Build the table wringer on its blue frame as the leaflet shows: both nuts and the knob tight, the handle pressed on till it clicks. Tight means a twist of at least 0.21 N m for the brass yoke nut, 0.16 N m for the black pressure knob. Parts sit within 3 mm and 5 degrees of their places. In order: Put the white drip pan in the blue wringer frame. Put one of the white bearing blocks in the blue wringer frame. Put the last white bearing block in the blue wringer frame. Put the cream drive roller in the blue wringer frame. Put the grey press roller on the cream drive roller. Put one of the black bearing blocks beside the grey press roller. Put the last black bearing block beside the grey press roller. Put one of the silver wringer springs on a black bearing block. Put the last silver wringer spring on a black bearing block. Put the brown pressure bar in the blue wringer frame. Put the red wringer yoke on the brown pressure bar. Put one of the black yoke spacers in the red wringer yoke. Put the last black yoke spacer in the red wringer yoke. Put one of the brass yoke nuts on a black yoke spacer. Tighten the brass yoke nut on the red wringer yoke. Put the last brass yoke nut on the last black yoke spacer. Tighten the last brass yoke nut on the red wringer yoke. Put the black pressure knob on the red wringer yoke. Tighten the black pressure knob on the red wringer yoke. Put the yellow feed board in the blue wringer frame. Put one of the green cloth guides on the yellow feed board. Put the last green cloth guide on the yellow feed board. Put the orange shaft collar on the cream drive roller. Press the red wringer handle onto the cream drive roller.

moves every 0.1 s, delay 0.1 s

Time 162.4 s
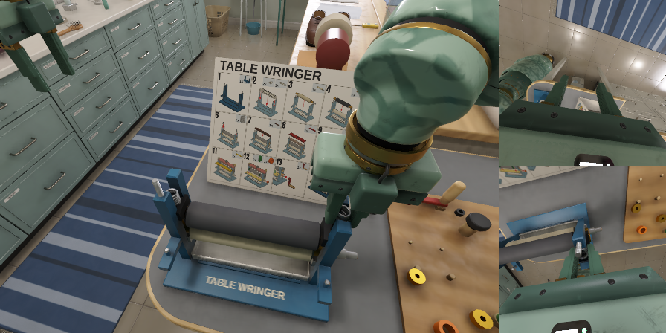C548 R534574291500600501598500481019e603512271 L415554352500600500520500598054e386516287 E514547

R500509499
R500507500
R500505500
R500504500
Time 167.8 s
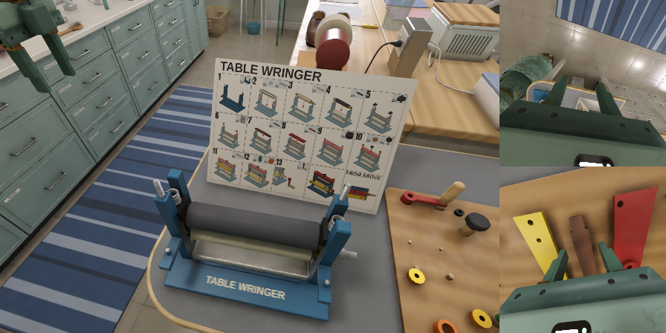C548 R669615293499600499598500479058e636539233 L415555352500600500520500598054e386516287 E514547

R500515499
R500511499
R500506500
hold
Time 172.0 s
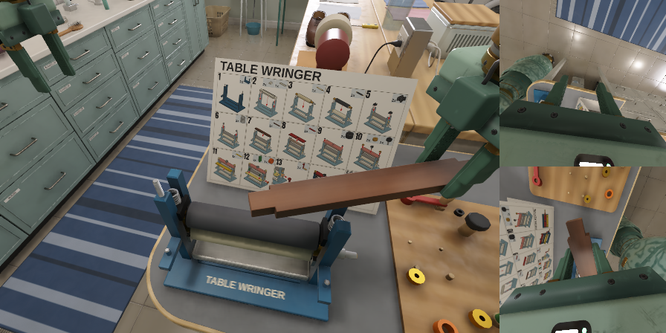C548 R552552294501600500511500401035e614504257 L415555352500600500520500598054e386516288 E514547

R447482499500513501500
R448487499500514501500
R453503499500513502500
R462518499500511502500
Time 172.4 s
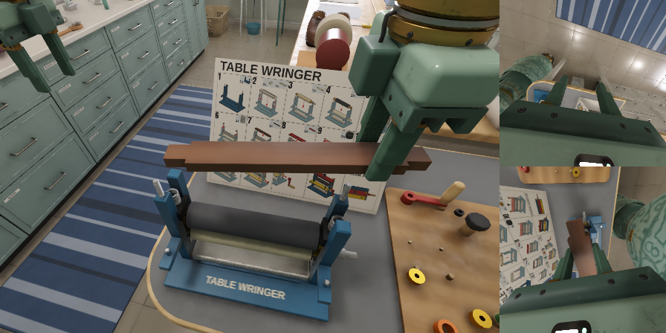C548 R531548294501600500491500400035e598500268 L415555352500600500520500598054e386516288 E514547

R477525499500509501500
R490524499500506501500
R497514499500503502500
hold
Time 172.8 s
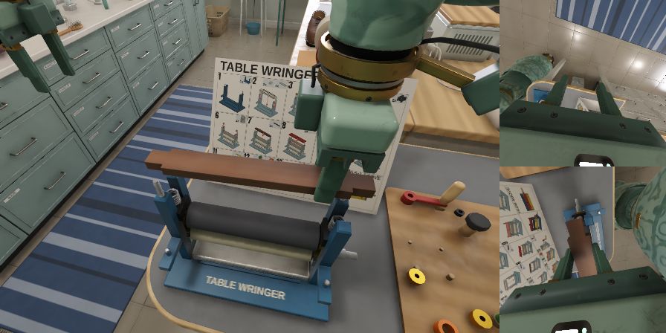C548 R524557294500600500481500402035e594506273 L415555352500600500520500598054e386516287 E514547

hold
hold
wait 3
E495499
E481496
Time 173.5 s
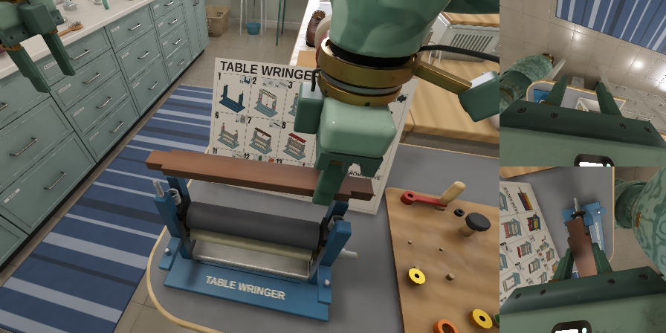C548 R524557294500600500481500402035e594506273 L415555352500600500520500598054e386516287 E514547

E470493
E471493
hold
hold
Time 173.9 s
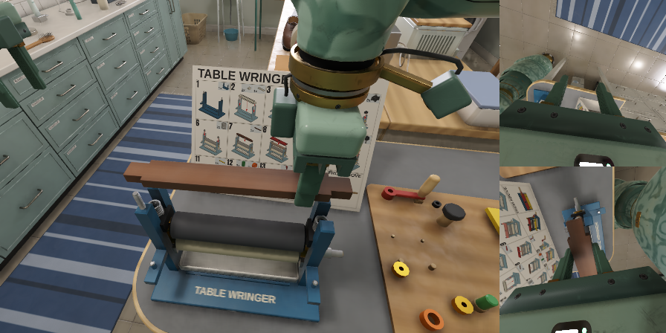C546 R517558295500600500491500400035e589506283 L402555341500600500509500600054e380516274 E508546

hold
hold
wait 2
R499500499
R499503499501500501500
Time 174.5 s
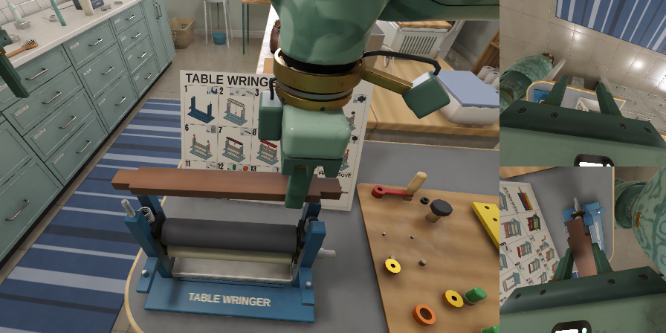C546 R516558295500600500493500400035e587507284 L400555340500600500507500600054e379516272 E507545

R498507499502500502500
R499511500
R500513500
R500513499
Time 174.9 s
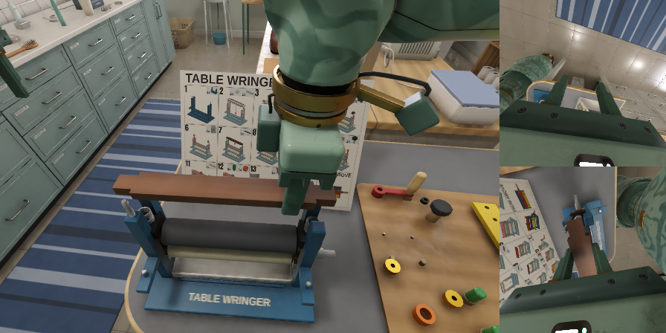C546 R515563295498600501493501400035e588510285 L400555340500600500507500600054e379516272 E507545

R500511499
R500508499
R500506499
R500503499
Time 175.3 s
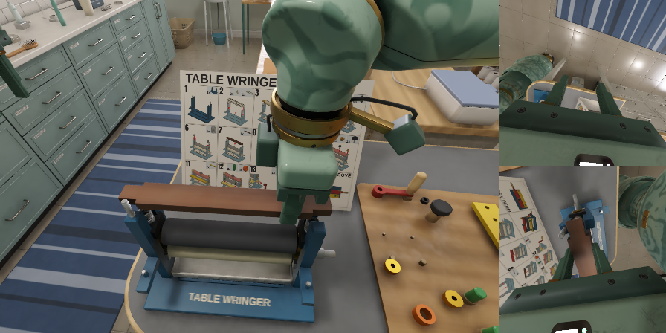C546 R515567295498600501493501400035e588512286 L400555340500600500507500600054e379516272 E507545

hold
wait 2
R501500500
R501501500
R500502499
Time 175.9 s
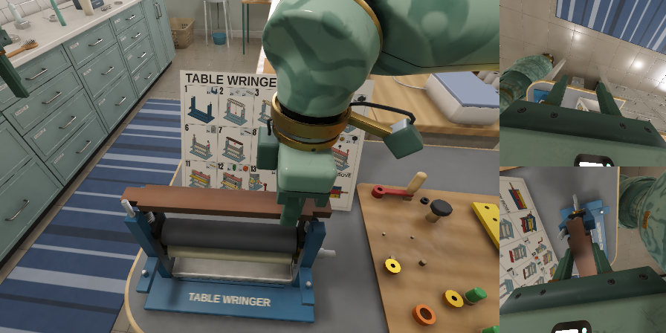C546 R515568295498600501493501400035e588512286 L400555340500600500507500600054e379516272 E507545

R500504499
R500505499
R500505500
R500504500
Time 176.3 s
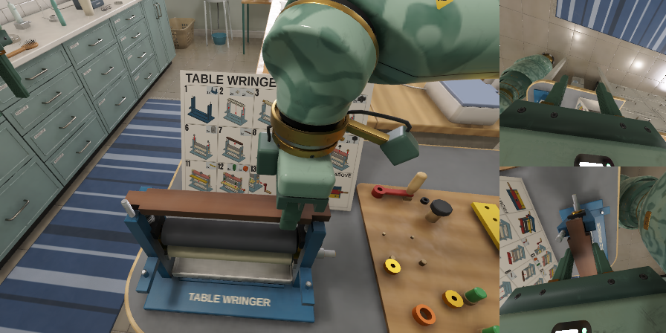C546 R515570295498600501493501400035e588514287 L400555340500600500507500600054e379516272 E507545

R500504499
R500505499
R500505499
R500505499
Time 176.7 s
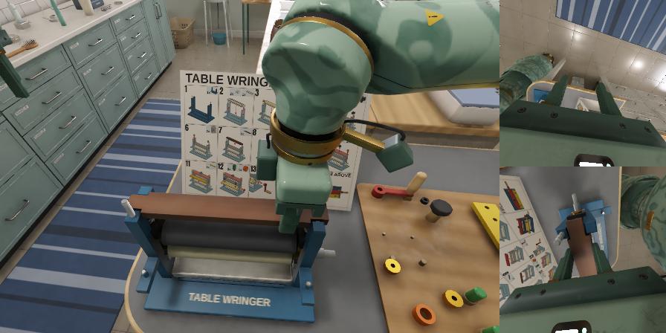C546 R515573295498600501493501400035e588515287 L400555340500600500507500600054e379516272 E507545

R500505499
R500505499
R500504499
R500502499
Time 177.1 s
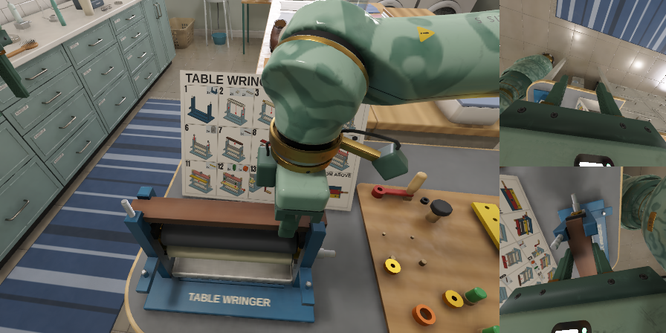C546 R515575295498600501493501400035e588516288 L400555340500600500507500600054e379516272 E507545

R500499499
hold
hold
hold
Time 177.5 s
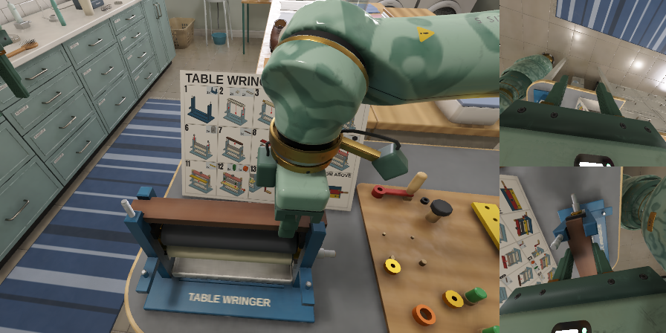C546 R515575295498600501493501400035e588516288 L400555340500600500507500600054e379516272 E507545

hold
hold
R500500500500500500515
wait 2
R500499499
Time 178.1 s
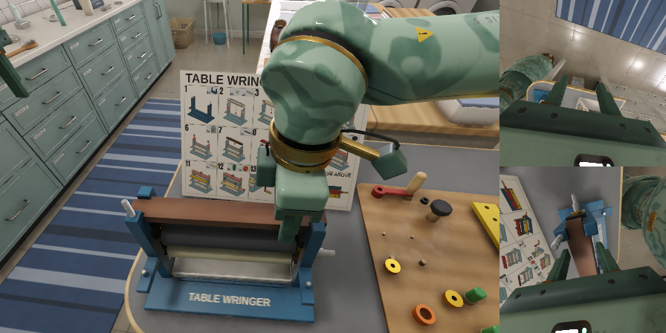C546 R515575295498600501493501400050e588516288 L400555340500600500507500600054e379516272 E507545

R500492499
R500478500
R501466501500497500500
R504459502500492500500
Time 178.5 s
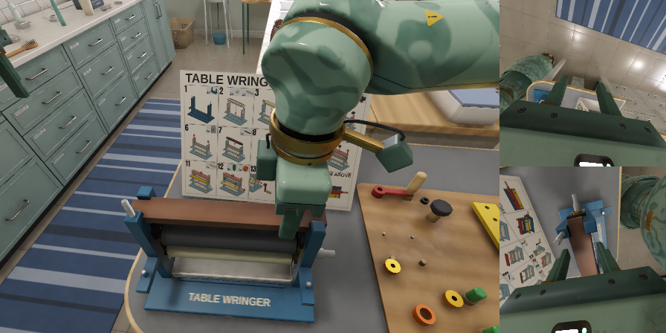C546 R515568295498600501494501400050e588511286 L400555340500600500507500600054e379516272 E507545

R513464509500487499500
R527480521500480499500
R538495530500476500500
R542506532500476500500
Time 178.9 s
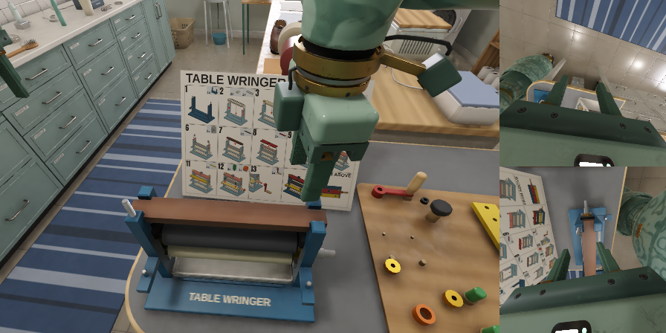C546 R524556302498600501519501402050e596506280 L400555340500600500507500600054e379516272 E507545

R542512532500475499500
R541514533500475499500
R542515532501475499500
R544515529501475499500
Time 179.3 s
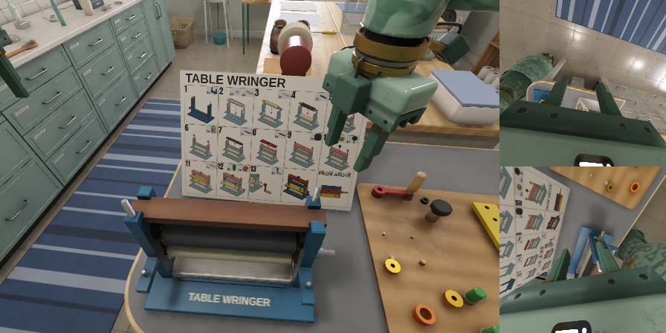C546 R542561317498600500554501416050e605510277 L400555340500600500507500600054e379516272 E507545

R547516524500475499500
R549517519500475499500
R550517513501475500500
R551517508501475500500
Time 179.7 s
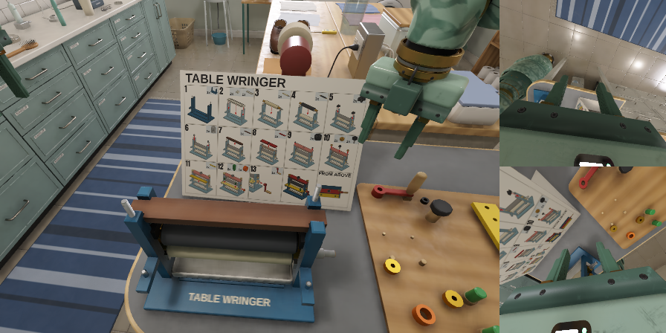C546 R563568327498600499582501442050e613514272 L400555340500600500507500600054e379516272 E507545

R552517503501475499500
R552517499500475499500
R552517495500475499500
R551517493500475500500
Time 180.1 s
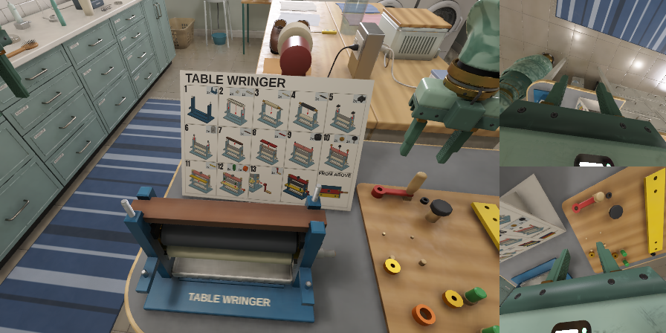C546 R586576328499600499597501478050e622518264 L400555340500600500507500600054e379516272 E507545

R551516490500475500500
R551516488500475499500
R550516486501475499500
R549516484501475500500
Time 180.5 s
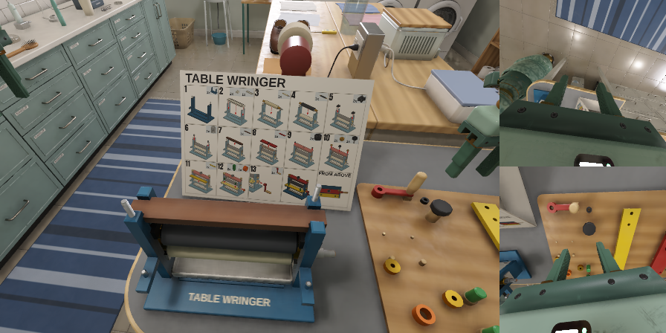C546 R609583324500600499599501516050e630523253 L400555340500600500507500600054e379516272 E507545

R549516482500475500500
R549516481500475499500
R548516480500476499500
R548515480500475500500
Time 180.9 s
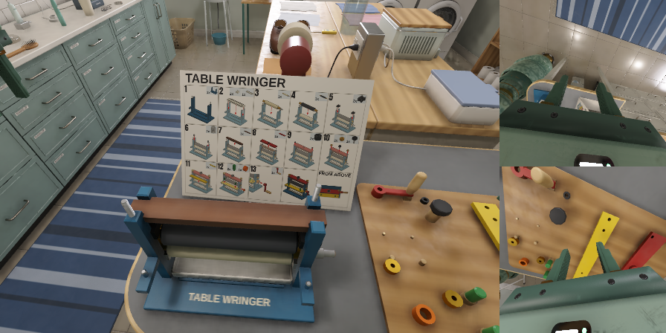C546 R631591316500600500585500552050e636528243 L400555340500600500507500600054e379516272 E507545

R548515479500475500500
R547516478499475500500
R547515479500475500500e504513488
R548515479500475499500
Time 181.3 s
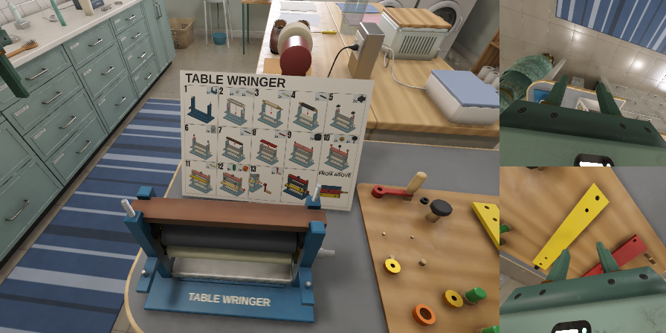C546 R652598307499600500559501580050e638533236 L400555340500600500507500600054e379516272 E507545

R547515478500476499500
R544514480500477500500
R539512482500479500500
R530509486500483499500
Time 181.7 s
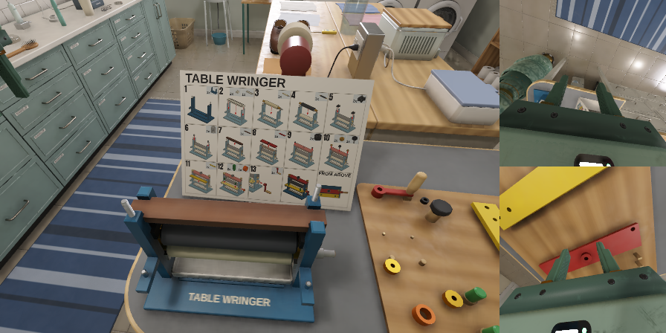C546 R673605298499600500527500596050e638536236 L400555340500600500507500600054e379516272 E507545

R519506492500489499500
R508502497
hold
hold
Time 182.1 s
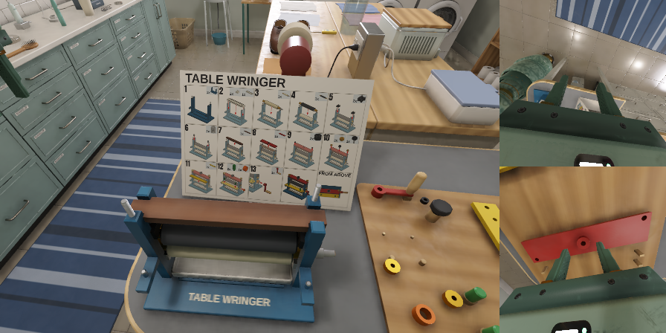C546 R680607294500600500514500599050e638537237 L400555340500600500507500600054e379516272 E507545

hold
hold
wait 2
R501508500500500501500
R501516500
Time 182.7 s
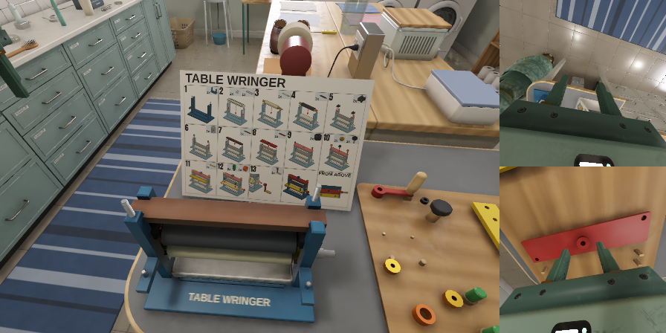C546 R680608295500600500514500599050e638538238 L400555340500600500507500600054e379516272 E507545

R500517500
R500513500
R500510500
R500508499
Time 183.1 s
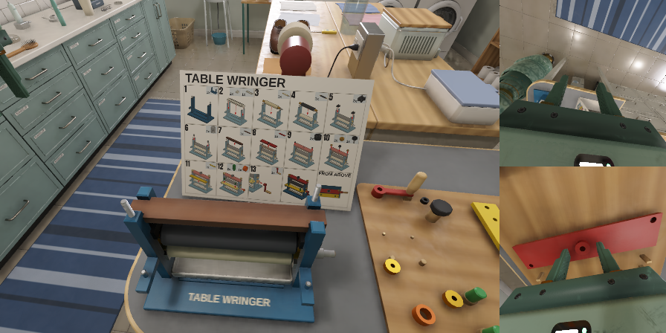C546 R680615295500600500514500599050e637540240 L400555340500600500507500600054e379516272 E507545

hold
hold
hold
R500500500
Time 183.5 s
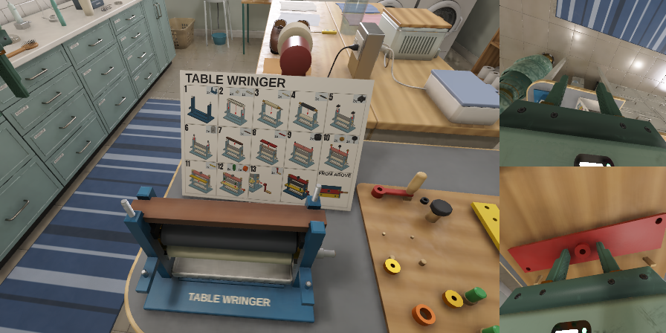C546 R680616295500600500514500599050e637541240 L400555340500600500507500600054e379516272 E507545

R500500500500500500460
R500500500500500500460
R500499499500500500462
hold
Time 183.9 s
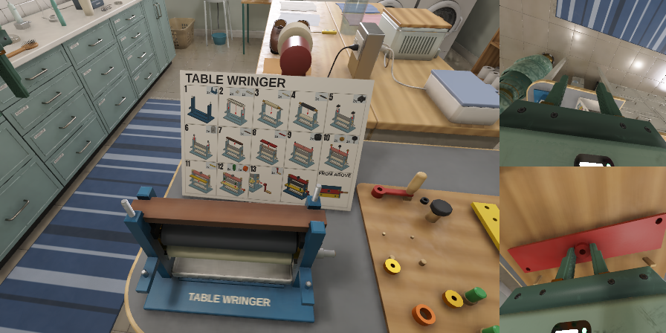C546 R680616295500600500514500599028e637541240 L400555340500600500507500600054e379516272 E507545

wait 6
R500499499
hold
hold
R497485500500501500500
R491471502500504500500
R476466507501507500500
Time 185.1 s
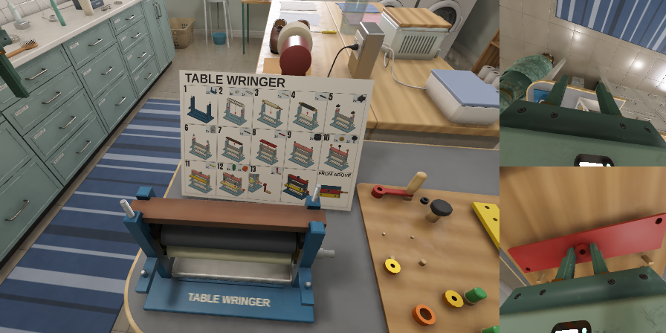C546 R678611295500600500517500599028e638538237 L400555340500600500507500600054e379516272 E507545

R461467511501509500500
R454471514500510500500
R451475515500510501500
R450476515501510501500
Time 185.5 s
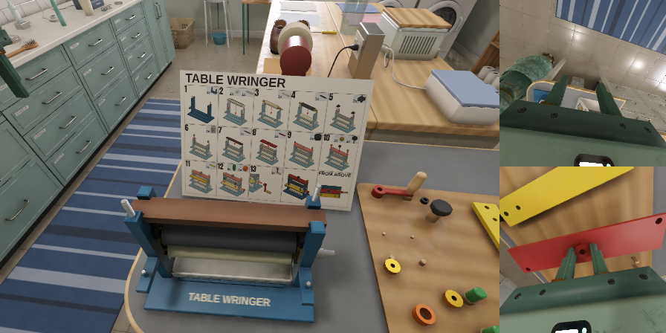C546 R660599300500600500531500595028e639535231 L400555340500600500507500600054e379516272 E507545

R450476515501510500500
R450476515500510500500e498490508
R450476515500509501500e497488512
R450476515500509501500e495488515
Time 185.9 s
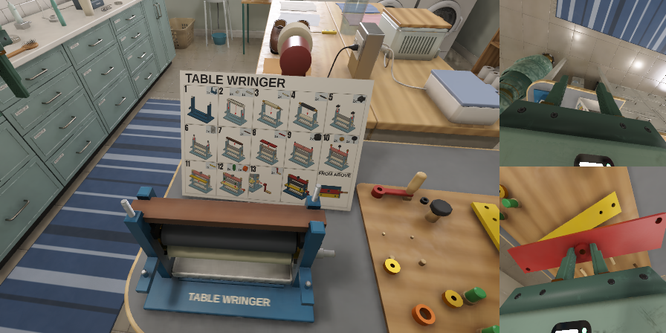C546 R638590307500600500546500589028e638531234 L400555340500600500507500600054e379516272 E507545

R450477514500510500500e494488516
R450476514501510500500e492485519
R450476514501510500500
R450476513500510501500
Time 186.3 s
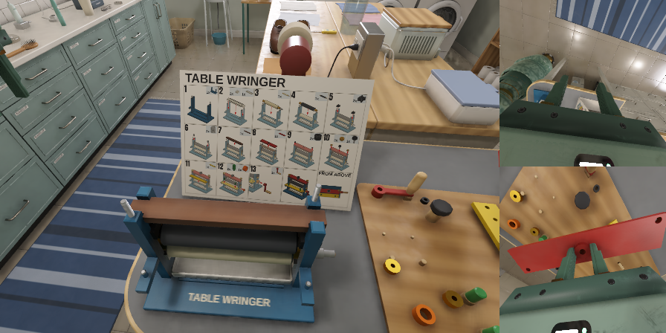C546 R617580313500600500560499580028e635525242 L400555340500600500507500600054e379516272 E507545

R450477512500510501500
R450477511500510500500
R450476509500510500500
R449476508501509500500
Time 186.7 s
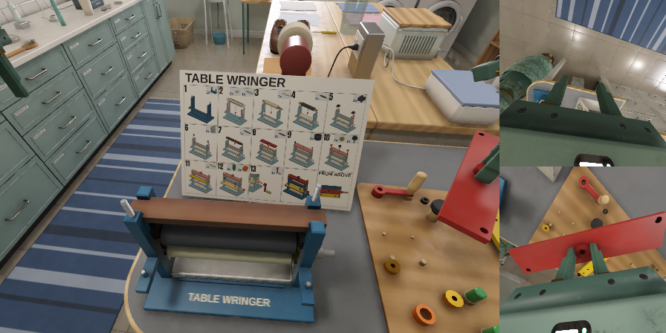C546 R595570318500600500572500569028e629519254 L400555340500600500507500600054e379516272 E507545

R449476506501509500500
R449476504500510501500
R449476503500510501500
R450476501501510500500
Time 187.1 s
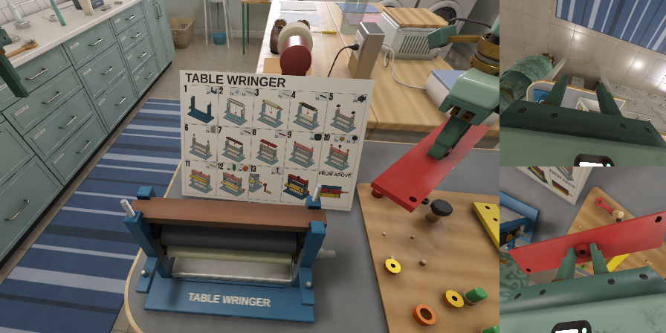C546 R572561320500600500582500557028e619513265 L400555340500600500507500600054e379516272 E507545

R450476498501510500500
R450476496500510501500
R450476494500509501500
R450477490500509500500
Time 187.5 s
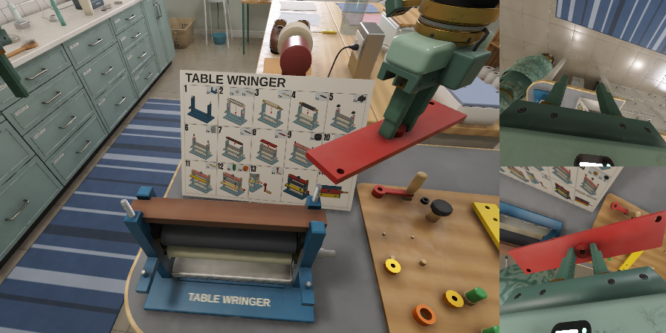C546 R550551318500600500590500543028e606507274 L400555340500600500507500600054e379516272 E507545

R451477487500510500500
R452477484501510501500
R453477481501510501500
R454477478500510500500
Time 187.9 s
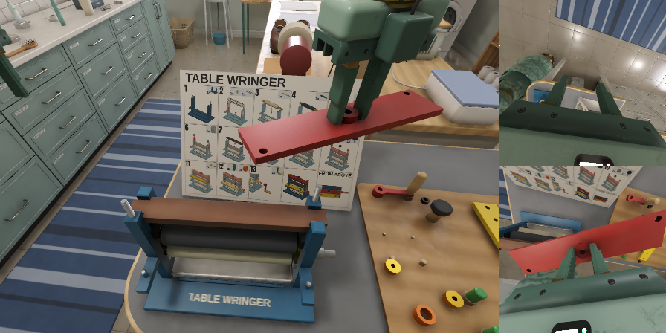C546 R529541311500600500596500528028e592501279 L400555340500600500507500600054e379516272 E507545

R454478478500510500500
R453482477500510500500
R453488476500509501500
R455501477500509501500
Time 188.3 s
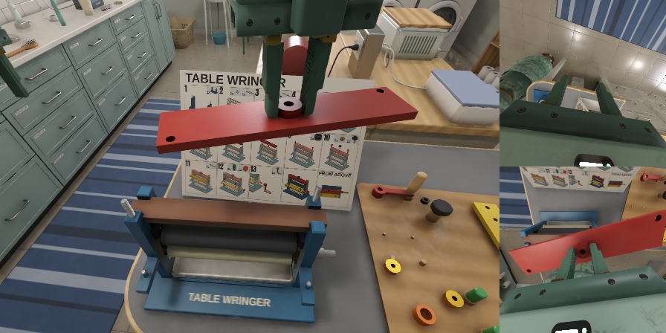C546 R508534301500600500599500513028e576495281 L400555340500600500507500600054e379516272 E507545

R460516479500510501500
R471531485500509501500
R484539492500508500500
R493536496500507500500
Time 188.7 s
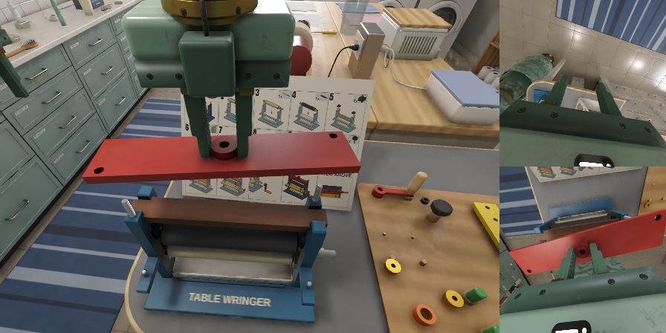C546 R494547295500600500600500498028e566502286 L400555340500600500507500600054e379516272 E507545

R498526498500504501500
R500513499500502500500
hold
R500499499500500500500
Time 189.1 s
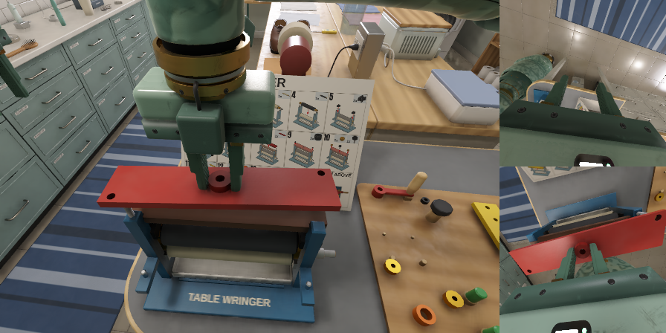C546 R494555295500600500600500493028e566507289 L400555340500600500507500600054e379516272 E507545

R500498499
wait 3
R501499500
R501500501501502500500
R501500502502503500500
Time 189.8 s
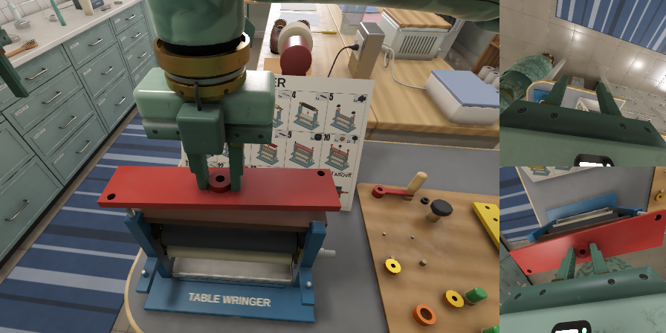C546 R494555295500600500600500493028e566507289 L400555340500600500507500600054e379516272 E507545

R502500502503503501500
R502501502
R501502500
R500503500
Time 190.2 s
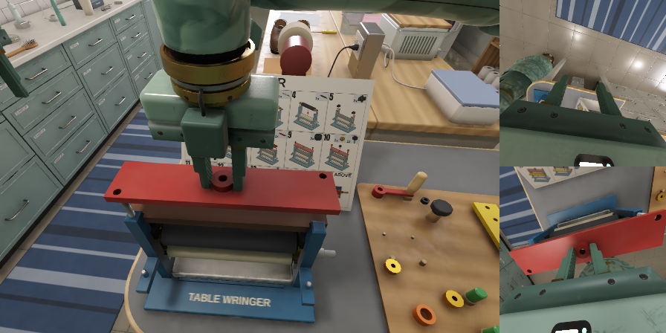C546 R494556296499600503599501489028e567508289 L400555340500600500507500600054e379516272 E507545

R500503499
R500503499
R500503499
R500503499
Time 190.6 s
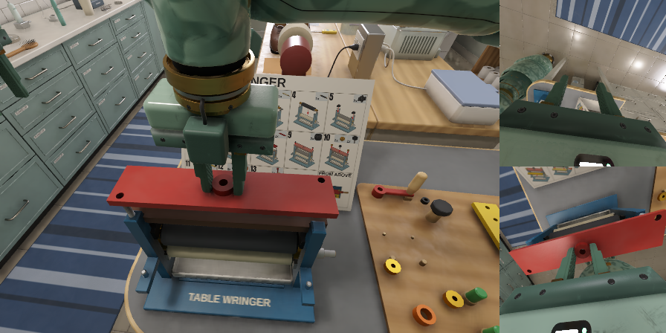C546 R494558296499600503599501489028e567509290 L400555340500600500507500600054e379516272 E507545

R500503499
R500503499
R500503499
R500503499
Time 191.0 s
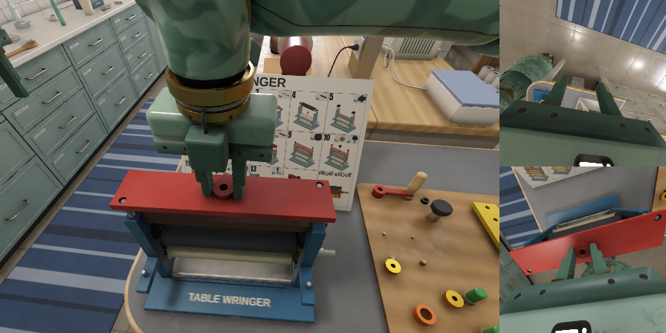C546 R494561296499600503599501489028e567511290 L400555340500600500507500600054e379516272 E507545

R500503499
R500503499
R501503499
R501503499
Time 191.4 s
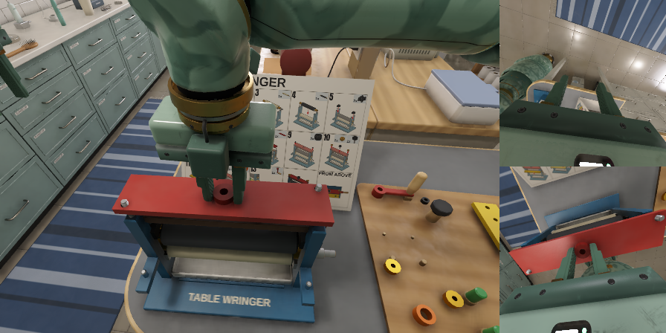C546 R494563296499600503599501489028e567512291 L400555340500600500507500600054e379516272 E507545

R500503499
R500503499
R500503499
R500503499
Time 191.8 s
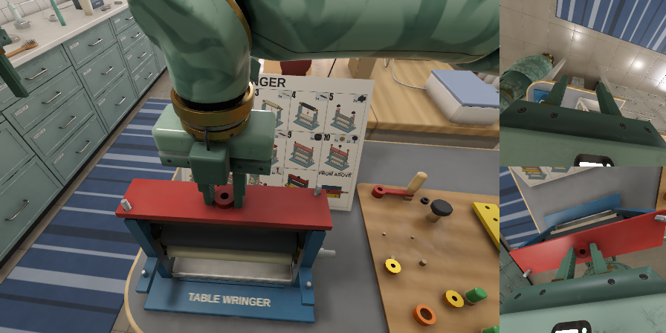C546 R494565296499600503599501489028e567513291 L400555340500600500507500600054e379516272 E507545

R500503499
R500502499
hold
hold
